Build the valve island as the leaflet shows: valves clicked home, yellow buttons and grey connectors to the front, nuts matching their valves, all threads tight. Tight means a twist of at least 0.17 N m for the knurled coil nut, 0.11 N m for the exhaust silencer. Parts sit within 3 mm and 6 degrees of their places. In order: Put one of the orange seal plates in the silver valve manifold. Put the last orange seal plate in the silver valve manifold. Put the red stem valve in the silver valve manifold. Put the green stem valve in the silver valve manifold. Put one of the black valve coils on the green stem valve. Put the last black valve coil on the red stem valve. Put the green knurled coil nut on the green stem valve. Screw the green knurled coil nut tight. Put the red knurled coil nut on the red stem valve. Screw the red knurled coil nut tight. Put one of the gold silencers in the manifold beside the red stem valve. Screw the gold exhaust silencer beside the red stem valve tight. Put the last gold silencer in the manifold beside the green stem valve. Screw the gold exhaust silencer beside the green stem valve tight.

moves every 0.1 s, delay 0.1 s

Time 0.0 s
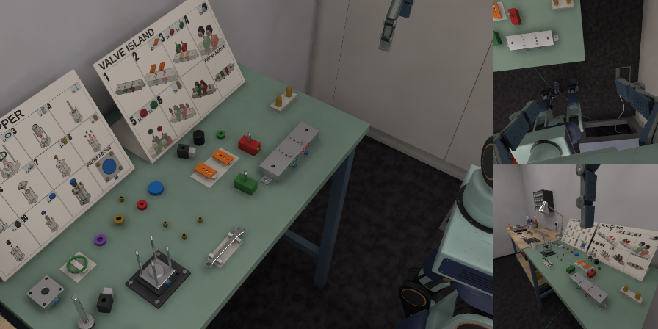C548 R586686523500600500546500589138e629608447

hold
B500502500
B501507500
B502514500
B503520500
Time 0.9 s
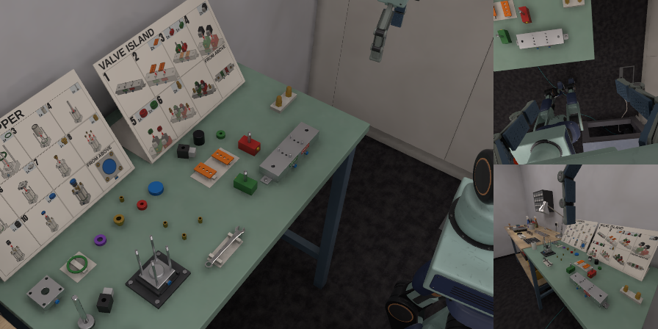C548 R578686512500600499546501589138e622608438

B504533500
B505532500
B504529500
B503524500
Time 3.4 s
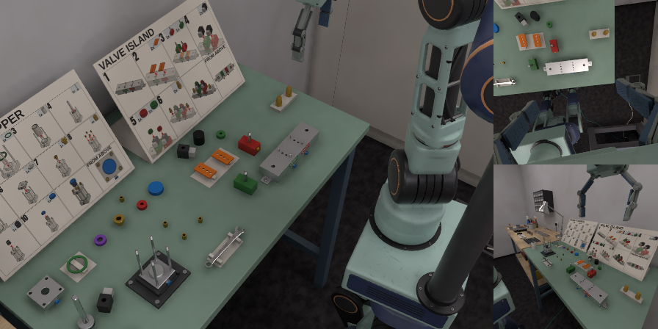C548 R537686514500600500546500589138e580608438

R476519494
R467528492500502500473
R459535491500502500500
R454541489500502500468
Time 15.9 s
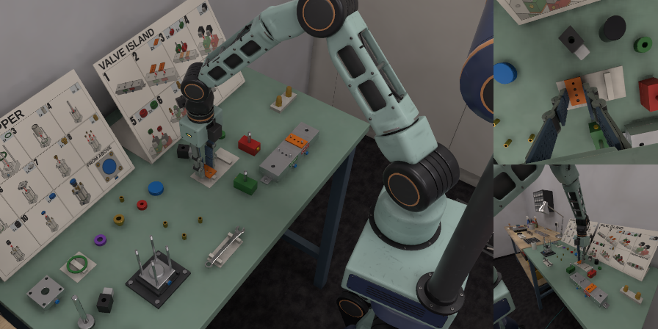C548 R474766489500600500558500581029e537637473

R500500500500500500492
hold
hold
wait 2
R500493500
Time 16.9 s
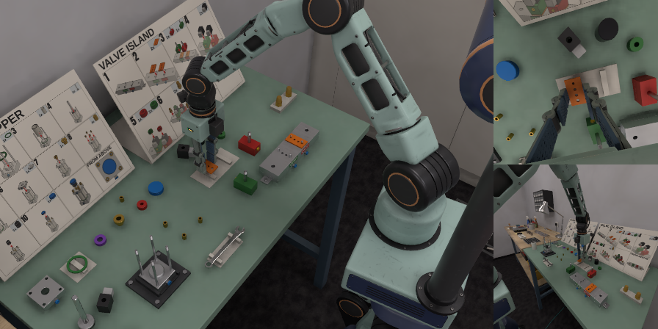C548 R476761490500600500558500581029e541634471

R554482510
R559487512e541479493
R559491511
R558495511499501499500
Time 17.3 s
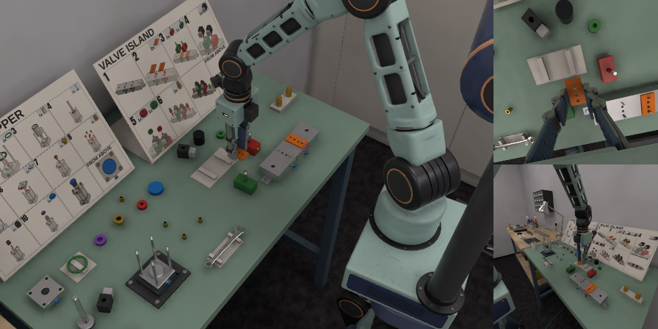C548 R498753494499600500558500581029e557623468

R554499510
R542504508
R529508506
R515509503
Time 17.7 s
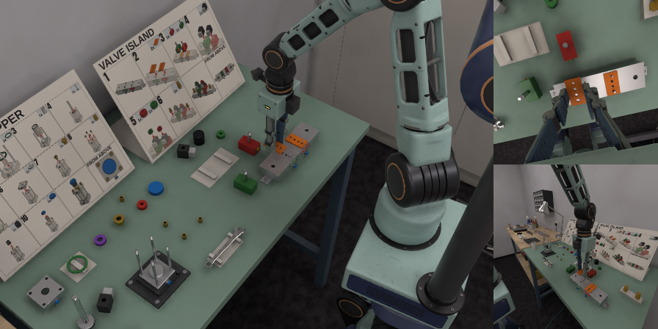C548 R521752499499600499559501581029e570618464

R506509502
R502506501
R501503501
hold
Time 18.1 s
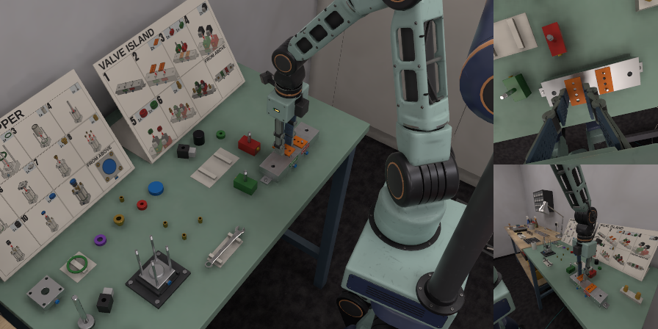C548 R525756500500600499559500581029e570619466

hold
R501504501
R502507502499499500500
R501509501
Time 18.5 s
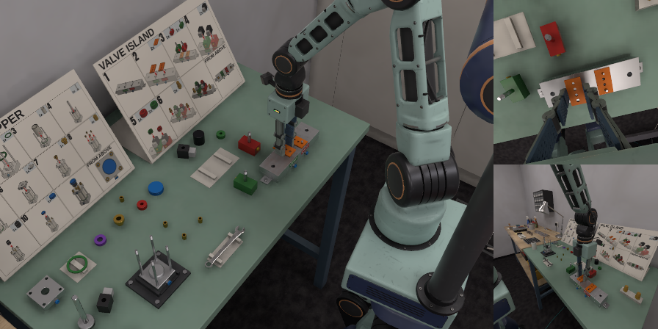C548 R525757500500600499559500581029e570619466

R500509501
R500509500
R500507500
R500504500
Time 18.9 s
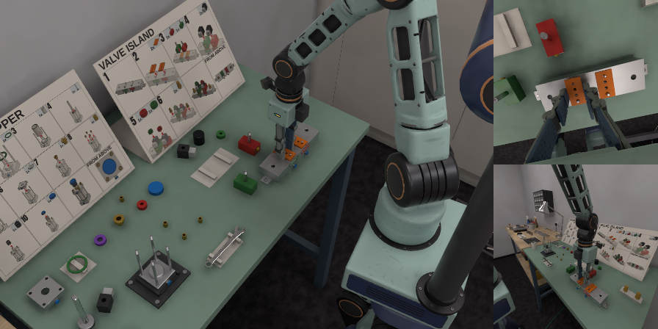C548 R525761500500600498558501581029e569621470

hold
hold
R500502500499500500515
R500502500499500500509
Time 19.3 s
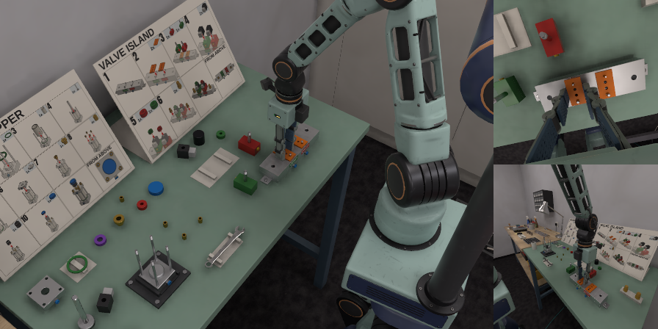C548 R525761500500600499558501581030e568621470

hold
hold
hold
hold
R500495499
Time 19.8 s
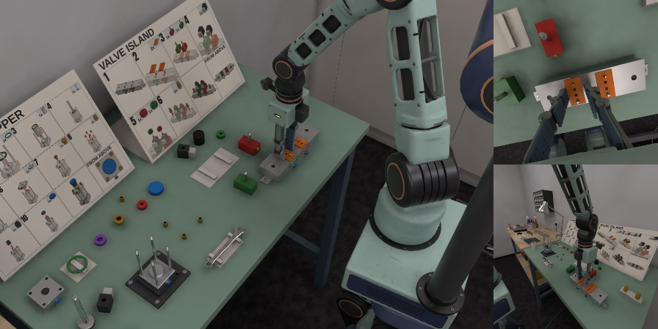C548 R525761501500600499558501581037e569621470

R498487500500500500503
R491476505
R481470510500499500506
R466472517e494503503
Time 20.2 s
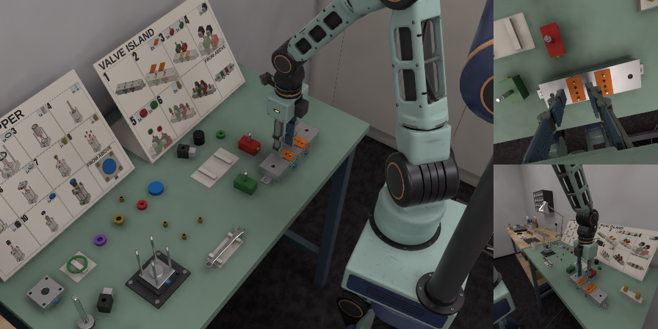C548 R523753502500600499558501582043e570619466

R456481521501499500500e486510514
R459491520
R469498515501499500500
R481502509
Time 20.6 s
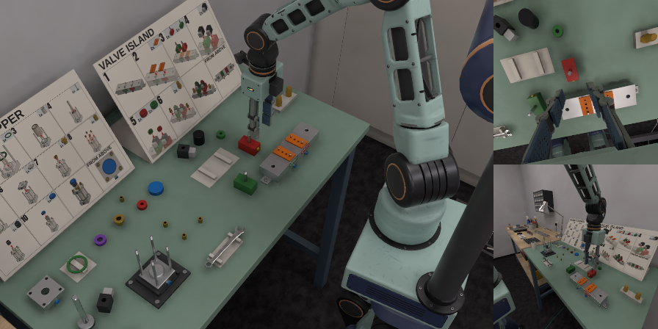C548 R508746509500600499557500582046e565622471

R491505505
R497505502
R499503500
hold
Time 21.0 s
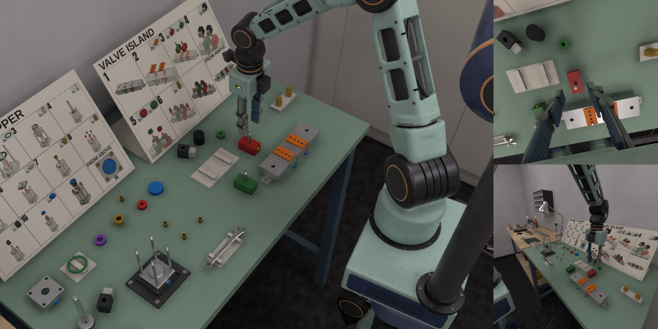C548 R502748512500600500556500583046e561625474

hold
hold
R500505501
R500512501
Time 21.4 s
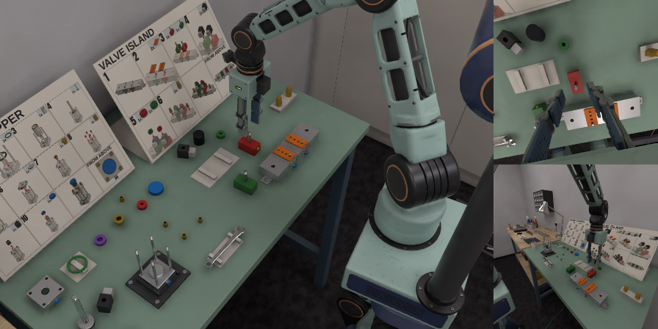C548 R502748512500600500556500583046e561625474

R500523500
R501531500
R500532500
R500527500
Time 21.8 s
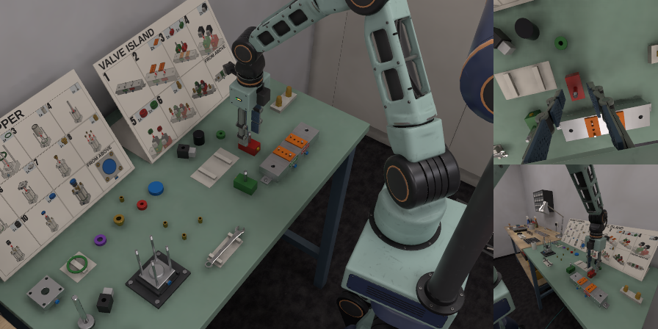C548 R502759512500600500556500583046e558629477

R500519500
R500511500
hold
hold
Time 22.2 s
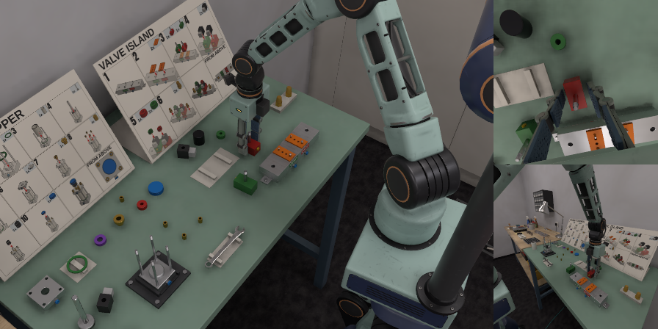C548 R502767512500600500556500583046e555633481

R500500500
R500500500500500500478
hold
hold
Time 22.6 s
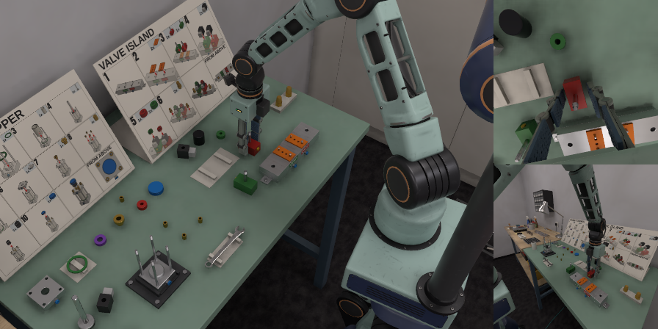C548 R502767512500600500556500583041e555633481

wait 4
R500500500500500500490
hold
hold
hold
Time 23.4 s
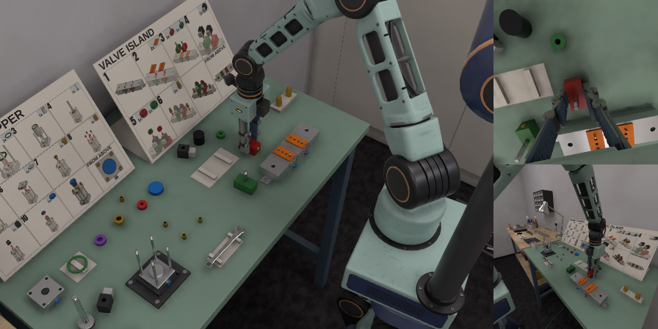C548 R502767512500600500556500583029e555633481

hold
hold
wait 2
R500495500
R501488500
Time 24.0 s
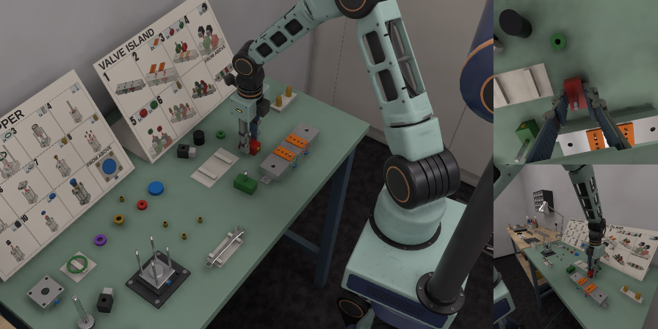C548 R502766512500600500556500583029e555633480

R508478500
R518470499
R533471499499501500500e530479484
R546476499499502500500e534479483
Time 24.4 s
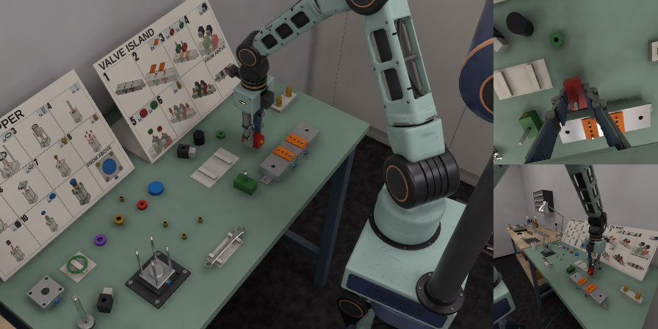C548 R506758512500600501556500583029e560628476

R550485500e531482483
R547493500500501499500e524487485
R536501499500501499500
R524505499
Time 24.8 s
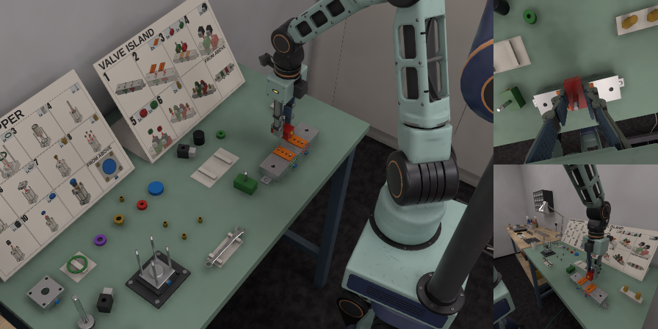C548 R526751512499600500558500581029e574620469

R513506500
R505506501
R502505501
hold
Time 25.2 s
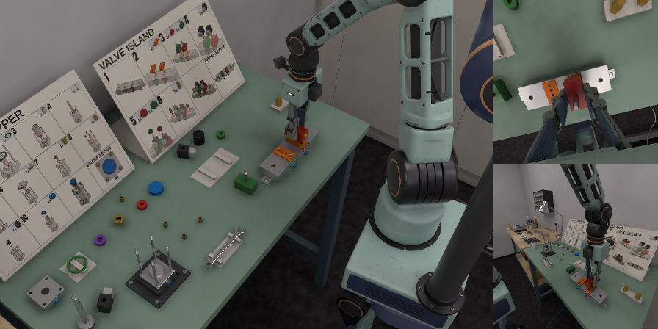C548 R533754512500600500558500581029e576620469

hold
R500500500
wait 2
R501503500500501500500
R501507500
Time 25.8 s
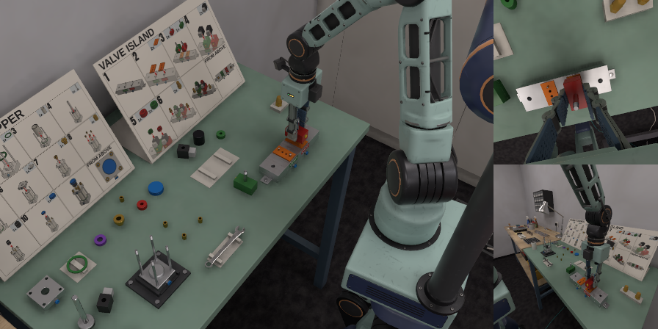C548 R533754512500600500558500581029e576620469

R501509500
R501508501
R500507500
R500506500
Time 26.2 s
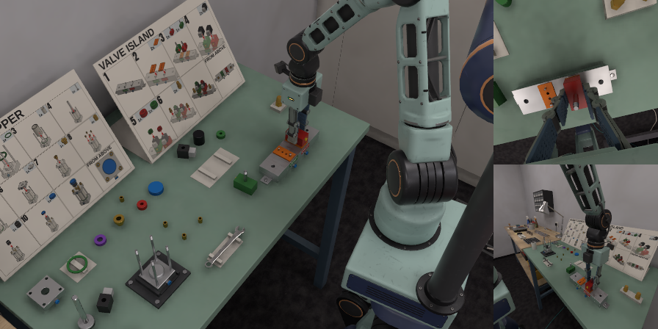C548 R534758512500600500559500581029e575621471

R500505500
hold
hold
R500503499
R500501499
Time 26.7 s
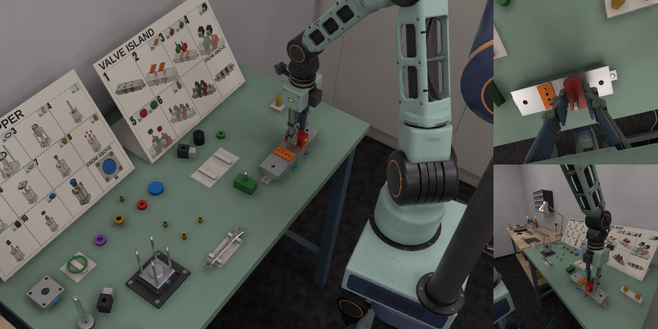C548 R534758512500600500559500581029e575621472

R500499500
R500497500
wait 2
R500497500499500500515
R500497500499500500508
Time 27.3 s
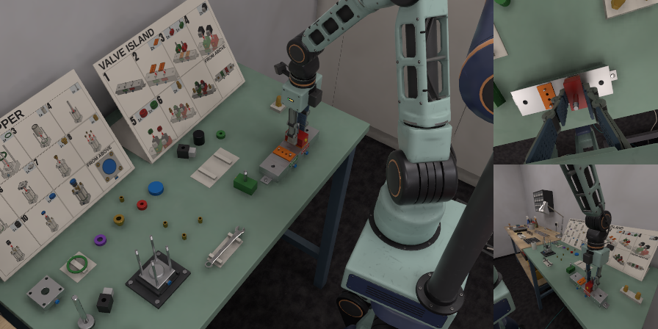C548 R534758512500600500559500581029e575621471

R500497499500500500500
hold
hold
hold
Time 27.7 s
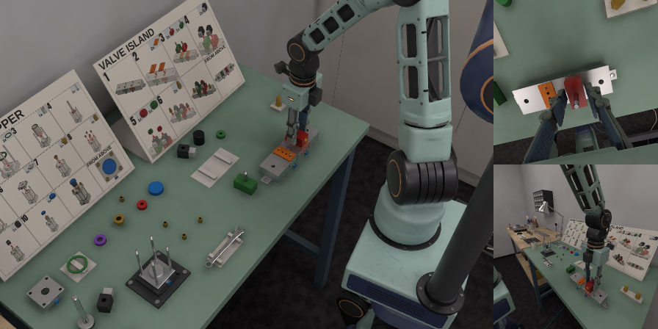C548 R534757512500600500559500581037e575621471

R500493500
R500484500
R500470500
R499460499500497500505
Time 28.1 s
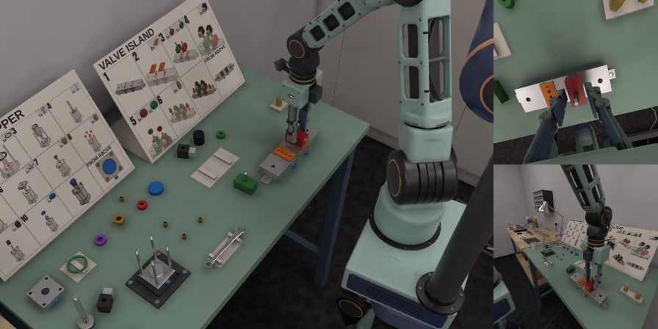C548 R534752512500600500559500581037e577618466

R492465492500478500500
R484477484499458499503
R479489480499448499500
R477495478499445500500e504500501
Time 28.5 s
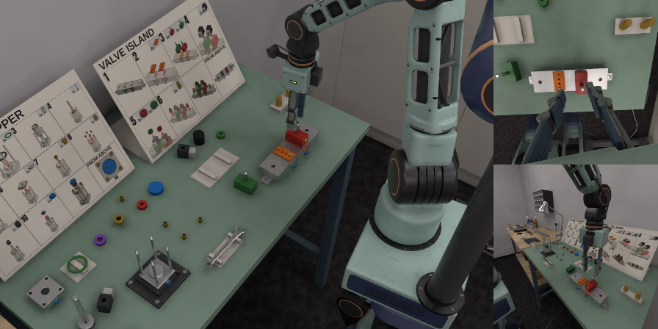C548 R530740508500600500531500595042e578615459

R479499478500445500500e504502506
R480501479500444500500
R480502480499445500500
R480503480499445500504
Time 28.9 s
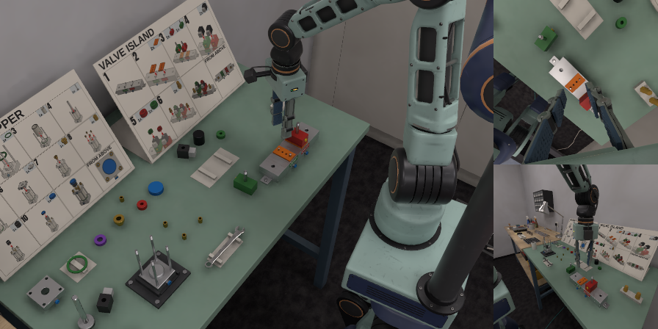C548 R520739498501600500440500580041e579615462

R480504481500445500500
R480504481500445500504e502510519
R480505480499445500500
R480506480499445500500
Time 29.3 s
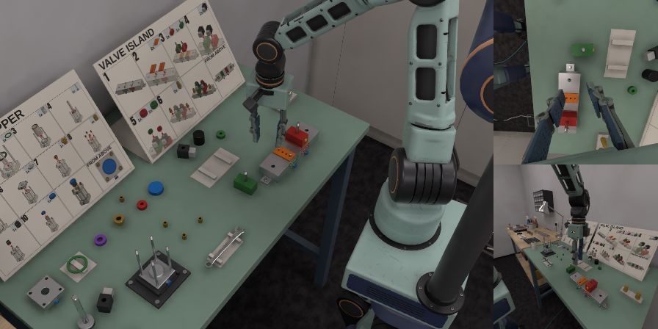C548 R512740490501600500402501520045e579618467

R480508480500446501500
R479509480500448501500
R483511483499456500500
R487511487499466500500
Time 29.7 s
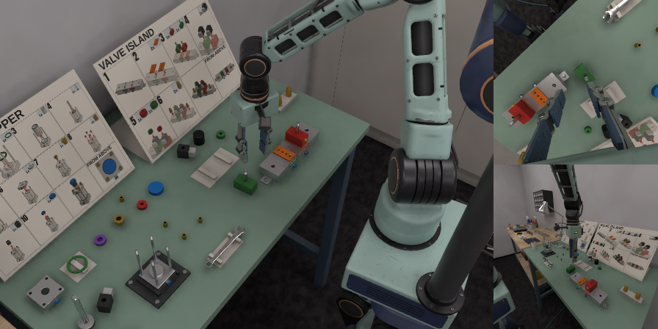C548 R503744480501600500424501435045e575627480

R492509492500478501500
R497507496500487501500
R500505499
R500504500500499500500
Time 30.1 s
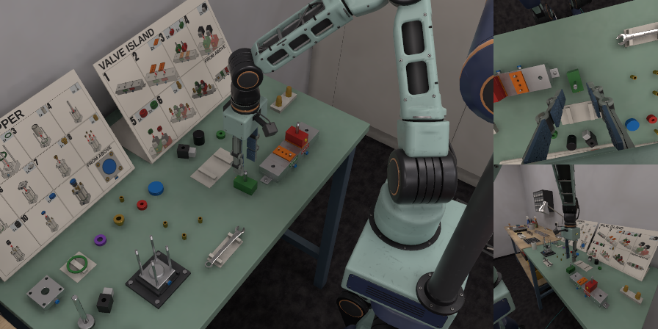C548 R500747477500600500447500415045e574630483

hold
hold
hold
R500505501
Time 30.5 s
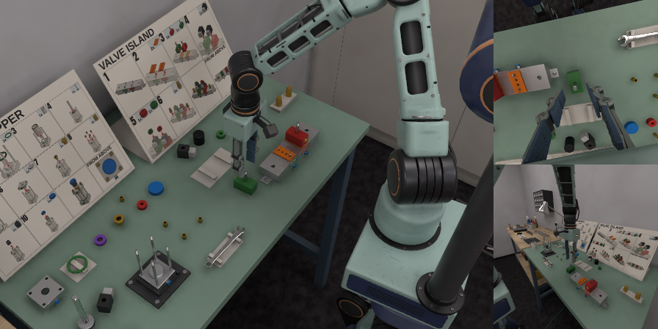C548 R500748477500600500448500415045e573631484

R500511501
R500521500
R500529500
R501531500e487515512
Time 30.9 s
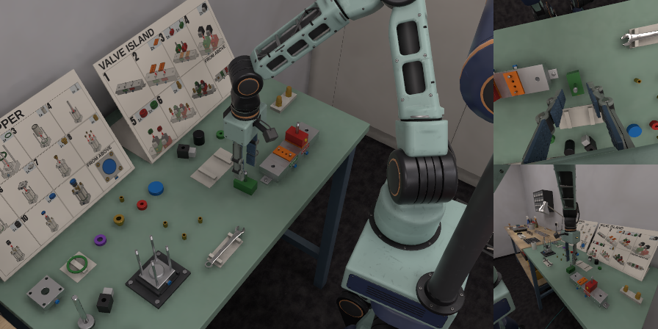C548 R500753478500600500448500415045e571633486

R501527500
R500519500
R500511500
R500505500
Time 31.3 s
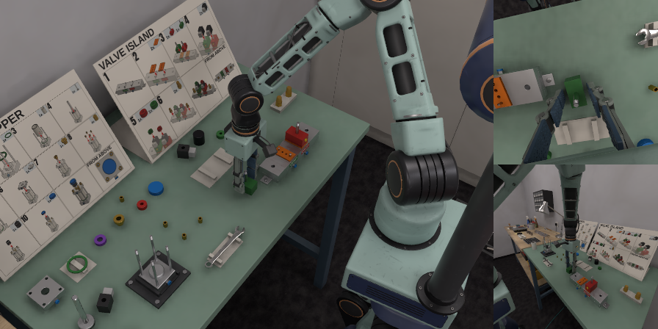C548 R500765478501600500448500415045e566638490

hold
hold
R500500500500500500478
hold
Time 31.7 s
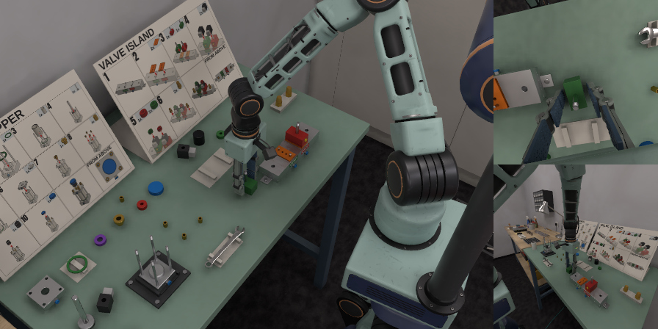C548 R500766478500600500448500415044e565639490

hold
hold
hold
hold
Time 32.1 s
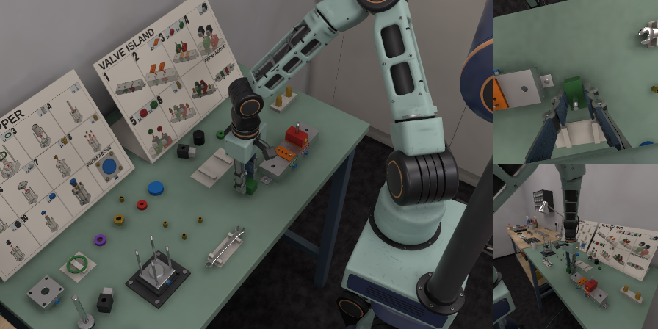C548 R500766478500600500448500415029e565639490

hold
R500499500500500500490
hold
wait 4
R500494500
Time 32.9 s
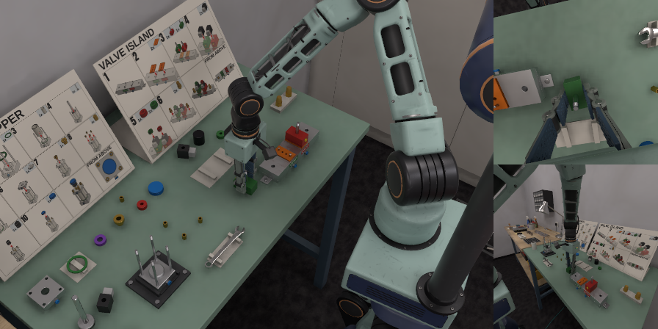C548 R500766478500600500448500415029e565639490

R500487500500502500500
R502480501500513500500
R504476503500526500500
R507478506500539500500
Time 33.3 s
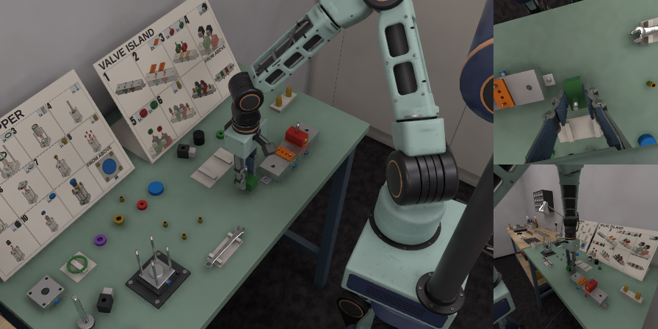C548 R500761478500600500441500420029e567635488

R510482509500548500500
R513487511500551500500
R514489513500552500500
R514492513500552499500e504488483
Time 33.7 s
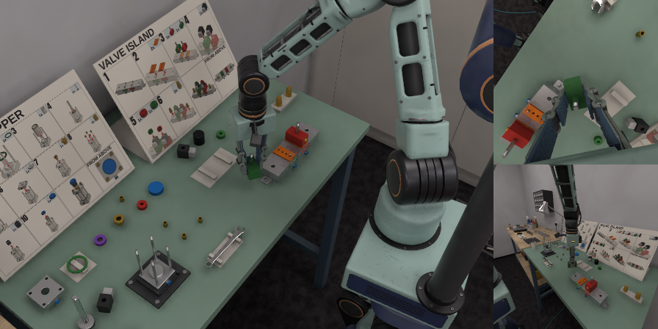C548 R504753481500600500403500474029e571626477

R514494513500552499500
R514495513500552500500
R514496513500552500500
R515497513500552500500
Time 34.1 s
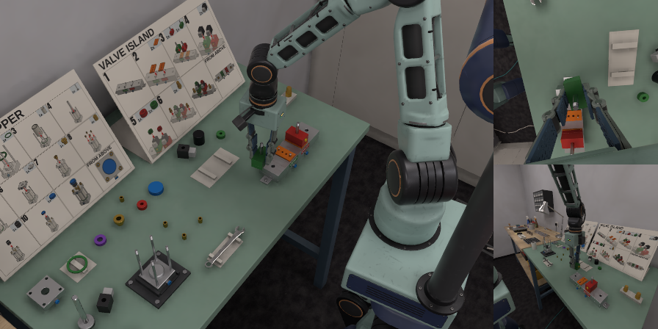C548 R511750487500600500414500551029e572620470

R515498513500551500500
R516499513501552500500
R515500513501552499500
R516501514500550499500
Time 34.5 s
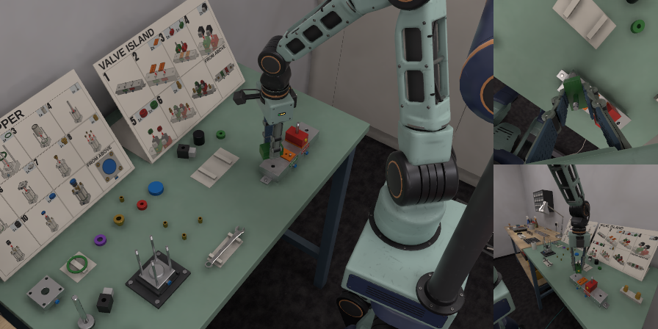C548 R517750493500600500477500597029e571617463

R516503514500547500500
R513505512500539500500
R509506508500528500500
R505506504501517500500e500502504
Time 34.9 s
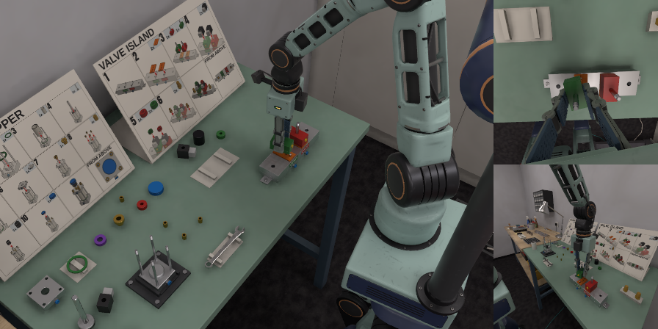C548 R524752499500600499549500587029e570617462

R503506501501508500500e501502505
R501504501e499502503
R500502501
R500501500
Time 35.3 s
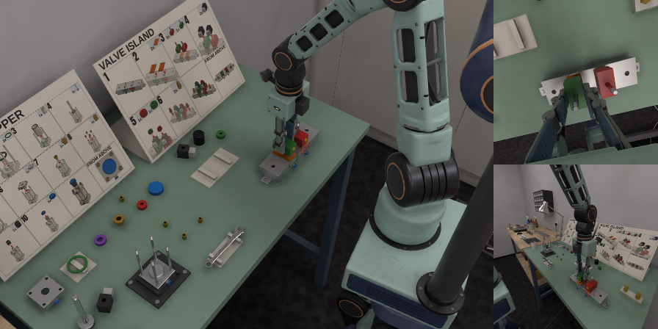C548 R525754500500600500559500581029e570618464

hold
hold
R500499500
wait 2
R501503501499501500500
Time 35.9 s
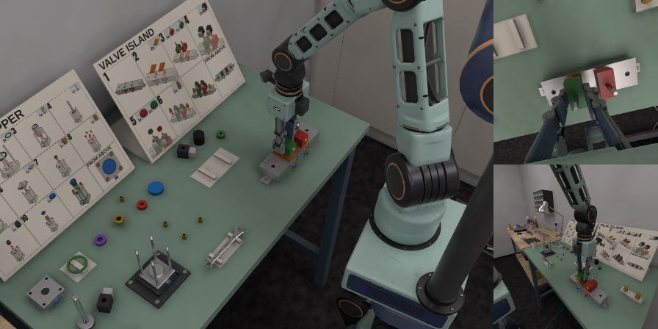C548 R525754500500600500558500581029e570618464

R502507501
R501508501
R500508500
R500508500
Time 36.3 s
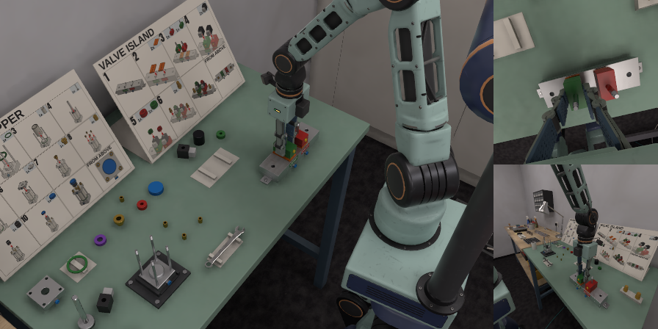C548 R525757500500600499559500581029e569619466

R500507500
hold
hold
R500503500
R500501500
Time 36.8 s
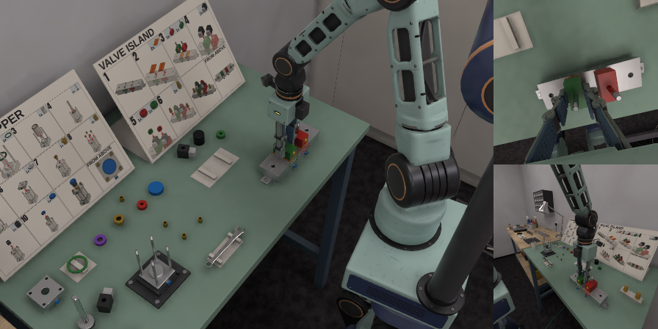C548 R525758500500600499559500581029e568619467

R500499500
R500497500
hold
hold
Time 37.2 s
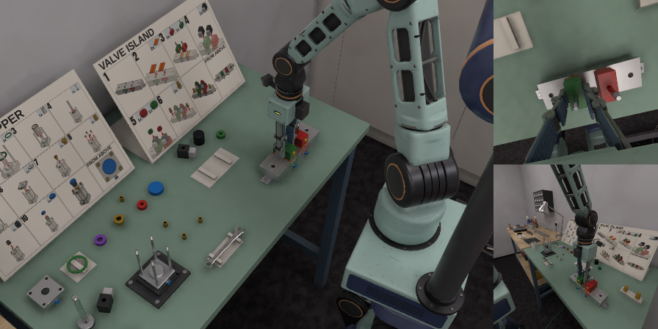C548 R525758500500600499559500581029e568619466

R500497500500500500515
R500497500500500500508
hold
hold
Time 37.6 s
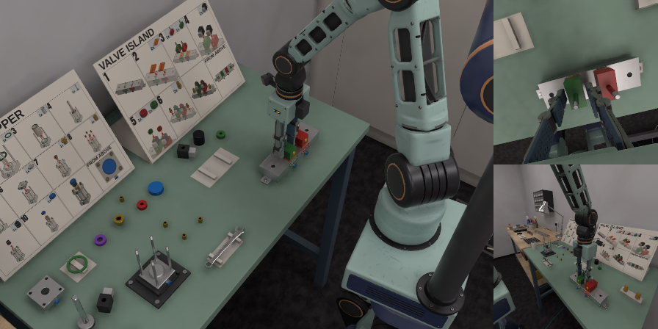C548 R525757500500600500559500581037e569619466

hold
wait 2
R500493500
R500484500
R500471500
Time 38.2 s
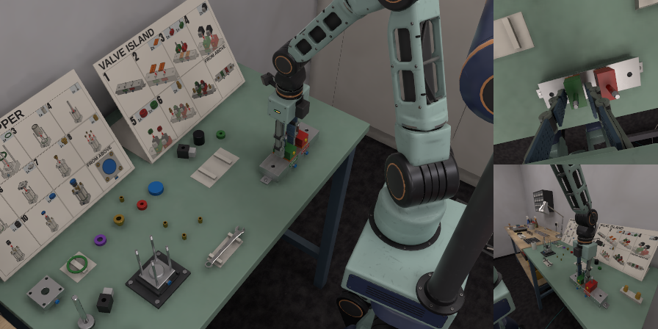C548 R525756500500600499559500581037e569619465

R498461497500499500500
R485461484500492500500
R471468470500485500500
R461477461500480500500
